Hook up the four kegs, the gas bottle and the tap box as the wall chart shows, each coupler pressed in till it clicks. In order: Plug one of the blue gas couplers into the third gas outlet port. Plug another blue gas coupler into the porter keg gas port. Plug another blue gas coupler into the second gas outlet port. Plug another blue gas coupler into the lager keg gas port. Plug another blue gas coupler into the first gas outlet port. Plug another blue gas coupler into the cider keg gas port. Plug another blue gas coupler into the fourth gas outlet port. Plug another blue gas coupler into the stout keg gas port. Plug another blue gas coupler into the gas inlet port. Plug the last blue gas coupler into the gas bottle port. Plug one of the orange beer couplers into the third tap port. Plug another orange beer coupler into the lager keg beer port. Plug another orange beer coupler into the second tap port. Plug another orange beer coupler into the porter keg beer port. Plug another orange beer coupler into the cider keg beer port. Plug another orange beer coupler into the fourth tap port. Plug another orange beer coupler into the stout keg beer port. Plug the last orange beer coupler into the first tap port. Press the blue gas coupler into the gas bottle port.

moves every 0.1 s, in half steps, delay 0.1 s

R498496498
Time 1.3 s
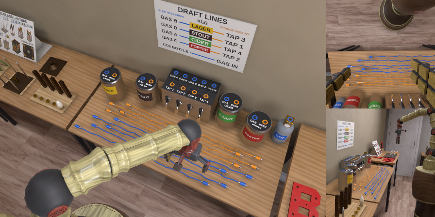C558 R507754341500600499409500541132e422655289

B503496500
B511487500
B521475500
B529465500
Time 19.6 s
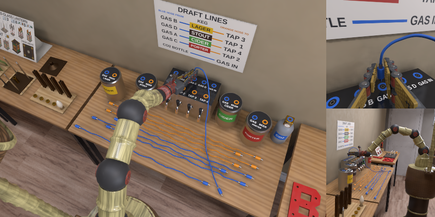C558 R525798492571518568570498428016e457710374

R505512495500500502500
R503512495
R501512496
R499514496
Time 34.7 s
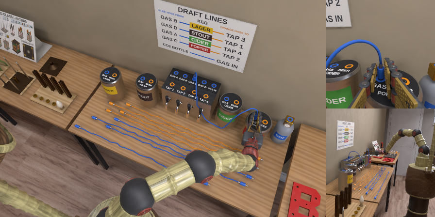C558 R601805422532511594595498468017e516719326

R491530494
R493518496495500503500
R494508499
R496504499498500502500
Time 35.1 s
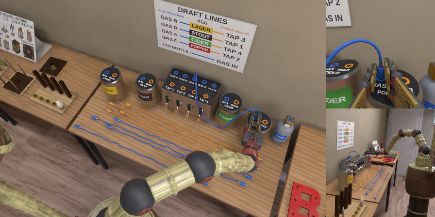C558 R601805422531511594595498469017e516720326

hold
hold
R495508497498502502500
R493514494495502503500
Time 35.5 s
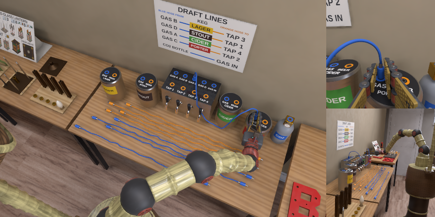C558 R601805422531512594595498469017e516719326

R491524494
R489534492493500505500
R489536492
R491532494
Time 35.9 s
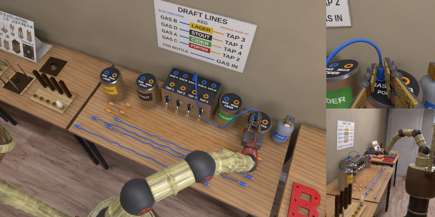C558 R601805422532511594595498468017e516720326

R493518496495500503500
R495498497498500502500
R496494497
R496494497500500500500
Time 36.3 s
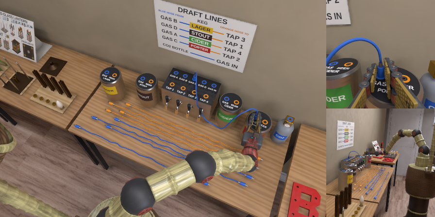C558 R601807422532513594595499468017e516719326

hold
hold
R496496497500500500511
hold
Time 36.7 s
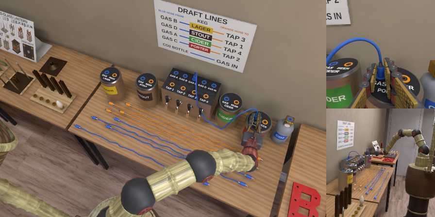C558 R601807422532513594595499468017e516719326

hold
hold
hold
R496496499
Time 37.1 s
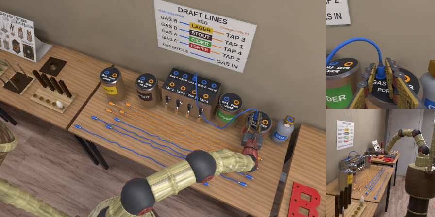C558 R601807421532513594595499468027e516719326

hold
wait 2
R488488471500500500504
R478478438498500500500
R467462410494498501500
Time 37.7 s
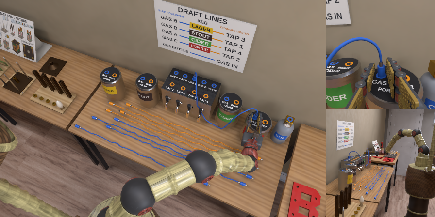C558 R600807420532513594595499468028e516718325

R460450396487494503500
R453442388474486507500
R449438390463478511500
R446438397451470510500
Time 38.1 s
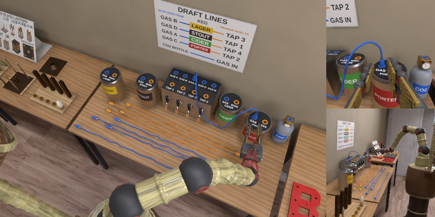C558 R593798399528523593596499472032e509702312

R442444404443464509500
R440452412440462506500
R440462422440460504500
R438472432441460500500
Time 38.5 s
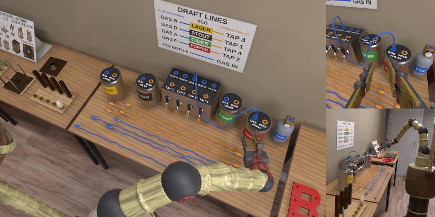C558 R581787379505557582600498495032e498682303

R437480440440458496500
R435488446441458490500
R436496452444456486500
R435504456446456483500
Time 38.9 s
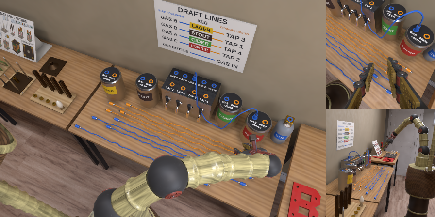C558 R568783366488585551597499524032e489672304

R435514458447456479500
R436524462450454474500
R437536467455452472500
R439554471459450469500
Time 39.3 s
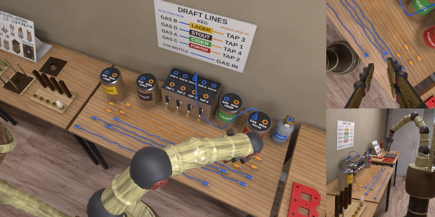C558 R554788357495599509582499557032e475666309

R440576473465448470500
R449600479476450477500
R460620486489454485500
R471632490495464493500
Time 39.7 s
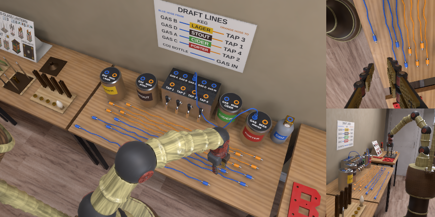C558 R544803352512599490560500580032e470667312

R481634492498476498500
R489628496500486500500
R493616496
R494592499
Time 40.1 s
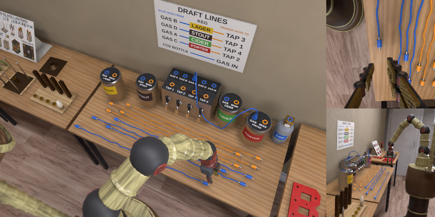C558 R540834351516598491543501590032e482681323

R496566499
R496532499
hold
R498496500
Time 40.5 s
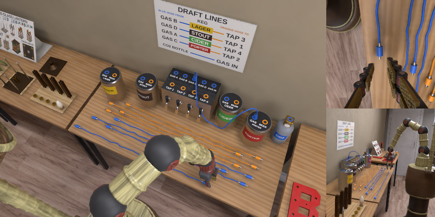C558 R539846350516598491543501590032e486687326

hold
hold
hold
R483514505
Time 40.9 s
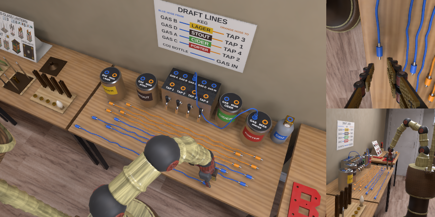C558 R539846351517598491543501590032e486687326

R467528510502502498500
R463538511
R469534512
R476530509
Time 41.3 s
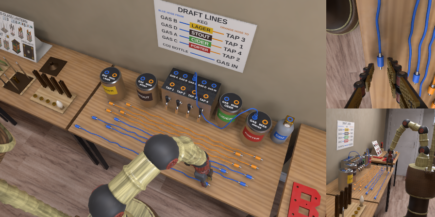C558 R534853352517598492544500590032e486690328

R482524507
R487516503
R494508501
hold
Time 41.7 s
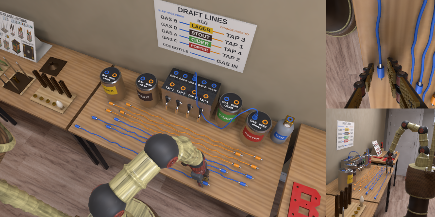C558 R531857354518598492544500590032e485695331

hold
hold
R496500499500500500468
hold
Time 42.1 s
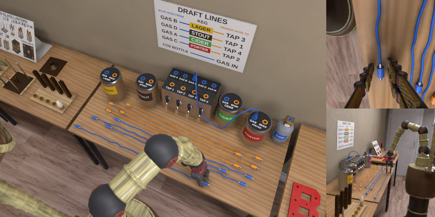C558 R531857354518598492544499590032e485695331

hold
hold
hold
hold
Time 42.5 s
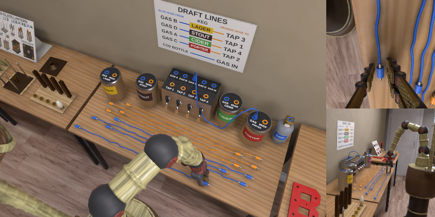C558 R531858354518598493544499590025e485695330

R497500495
hold
hold
hold
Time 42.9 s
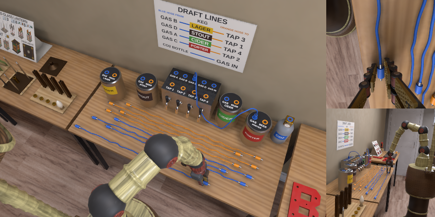C558 R531858354518598493544499590017e485695330

R496468501
R497434505
R497400524500500502500
R490386537499500504500
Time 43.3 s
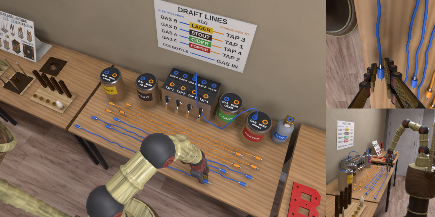C558 R531849355518598492544499590017e483690329

R490378557502500509500
R488380569505502513500
R486384581508506520500
R484390589512508523500
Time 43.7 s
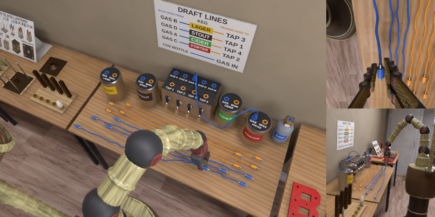C558 R528822370510599495546500589017e473674325

R485394595515510526500
R484398599517514528500
R483402605520516531500
R482406609522518531500
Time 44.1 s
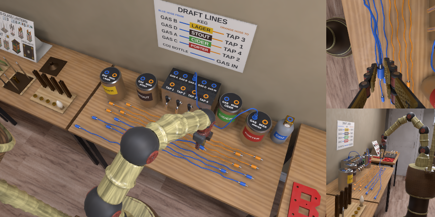C558 R525802390491599506554500584017e472671325

R482410611524522533500
R481414612528524534500
R482418617532526535500
R482420619536528536500
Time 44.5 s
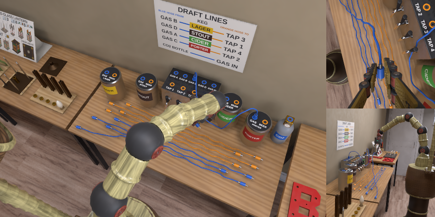C558 R521785414472592526567500574017e476672329

R481422623540530535500
R483426623544532534500
R485434623547536532500
R485442622549538530500
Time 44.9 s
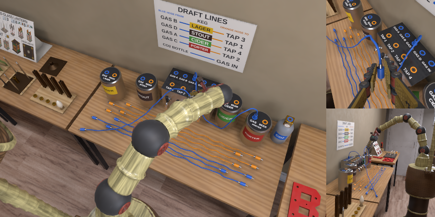C558 R518771440461572557582500557017e479675332

R486450618552538527500
R487458612552538523500
R491470606551540519500
R491482602550542514500
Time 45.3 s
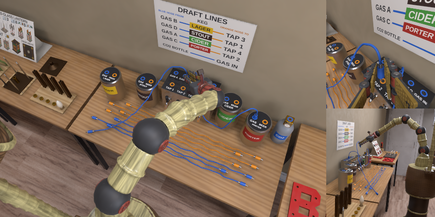C558 R515764462468545583593499536017e478678335

R494510601543544511500
R496538597533546507500
R497578577520534502500
R496610548508520500500
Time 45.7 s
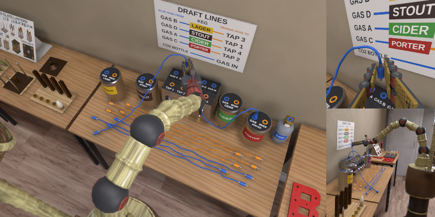C558 R514769483493519598600499508017e474688345

R500618522
R503606507
R501578506
R499548516
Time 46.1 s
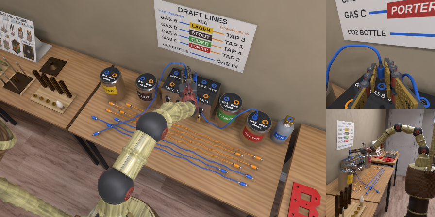C558 R514794489498517598600499503017e477707357

R498522528
R499508535
R499500524
R498496508
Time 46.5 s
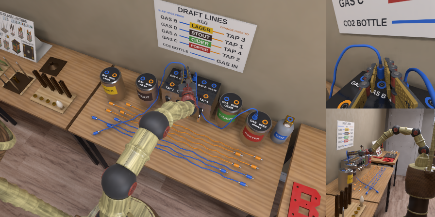C558 R514798495498517598600499503017e478711361

hold
hold
hold
hold
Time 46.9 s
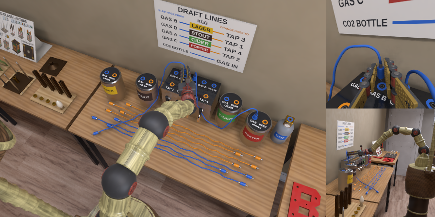C558 R513797496498517598600499502017e477712362

R502498498
R503498496
hold
hold
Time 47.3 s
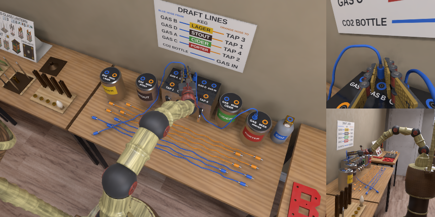C558 R514798496498517598600499502017e478712362

hold
hold
R500498498
R502508498
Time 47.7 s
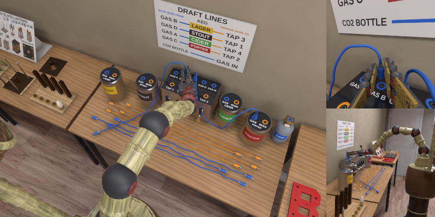C558 R514798496498517598600499502017e478712362

R502520500498498502500
R500522500
R500514498500500500500
R499512496
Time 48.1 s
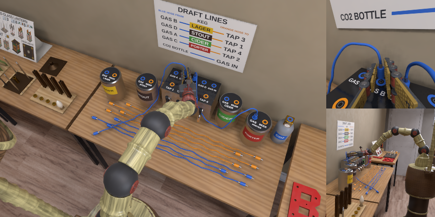C558 R514802496497519598600499503017e479715363

R499512496
R499520494498500500500
R500528492496500501500
R500534492493500503500
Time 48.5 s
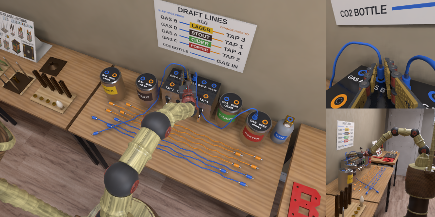C558 R514805496497518598600498503017e479717364

R498538489
R498536489492502500500
R498526491
R499514494494500501500
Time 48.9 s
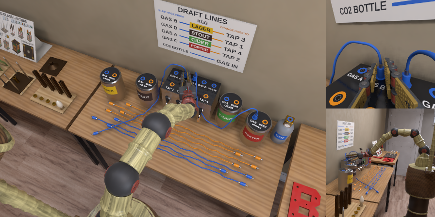C558 R514806496498518598600498503017e479718365

R498500498498500502500
R500498498500500502500
hold
hold
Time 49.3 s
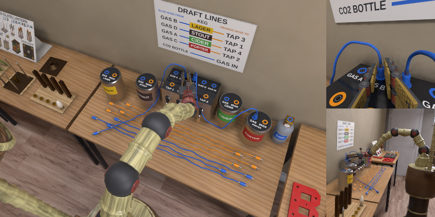C558 R514806496497518598600499503017e479718365

hold
R498498498500500500511
hold
hold
hold
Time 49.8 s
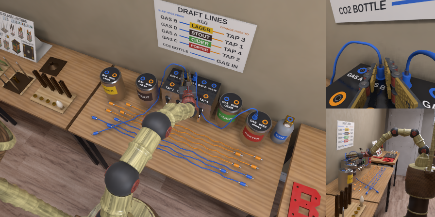C558 R514806496497518598600499503020e479718364

hold
R501494496
R501494496
hold
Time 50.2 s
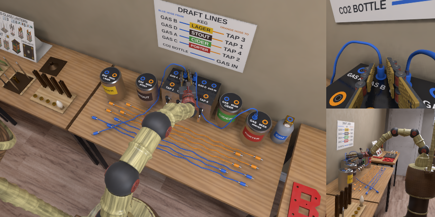C558 R514806496497518598600499503028e479718364

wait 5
R499494496
hold
hold
R500498498
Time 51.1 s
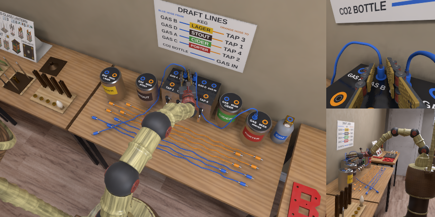C558 R514806496497518598600499503028e479717364

R501496494500500500504
R501488467
R499478434498498500500
R498462402494492499500
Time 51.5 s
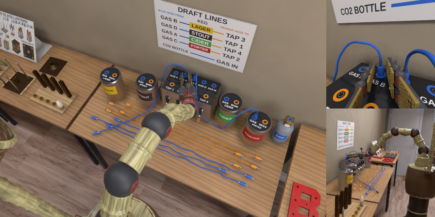C558 R514805492497519598600499503028e479716363

R492448388488482498500
R482446396480464496500
R474452415475448495500
R468458426471438492500
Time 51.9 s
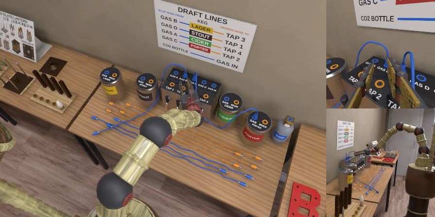C558 R511795470481528594598498520032e480701350

R458464428468428487500
R447464430469420481500
R438466434472416478500
R430470441475414474500
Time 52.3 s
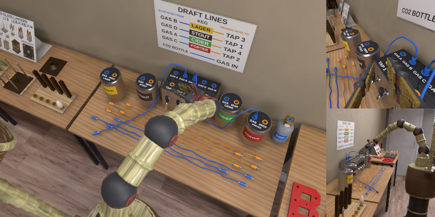C558 R502789456444550566575498566032e485692346

R425474446477414471500
R420478453482414468500
R413482458488414467500
R408484463495412466500
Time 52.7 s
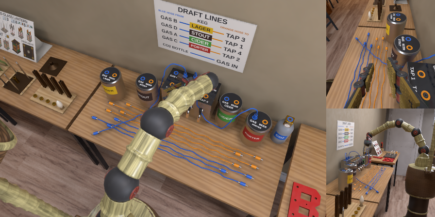C558 R484784445432572512516499599032e479691355

R403486466501412467500
R400490469504414468500
R399494473510414469500
R399494477514412472500
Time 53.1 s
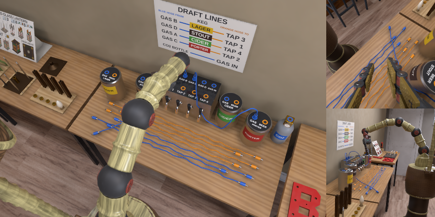C558 R466783439450585481463499593032e466688359

R396498479517414475500
R395502483521414478500
R397504483524414482500
R397506485525414489500
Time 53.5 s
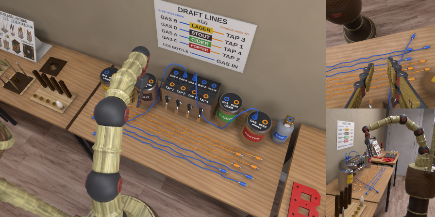C558 R444784436483594472415500552032e446682357

R397510487528416493500
R396514491527416497500
R396516491526416501500
R396520491525414505500
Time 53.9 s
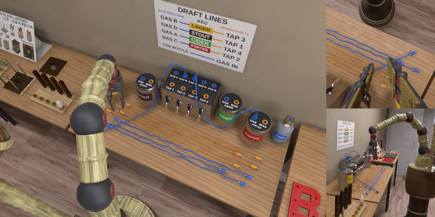C558 R422787434501599486400500492032e431676348

R398524491525414509500
R402528492522414513500
R405534493518414514500
R409542494513414515500
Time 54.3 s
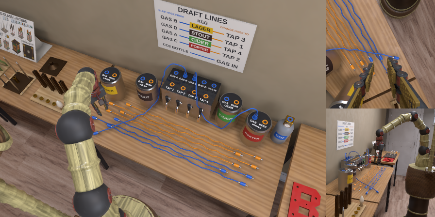C558 R398794432497600504430501428032e422674341

R415548495509412516500
R424558495505412515500
R430570494502412511500
R438586493501414506500
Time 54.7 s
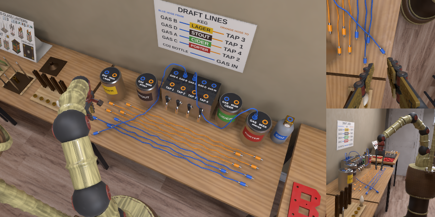C558 R383805432487599503480500402032e418678344

R446608493502420502500
R460622494502434502500
R476624495502464502500
R491616496
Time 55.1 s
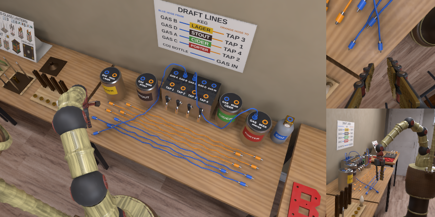C558 R372828431486599495533500406032e410691356

R499592496502500502500
R503562496
R502530498
hold
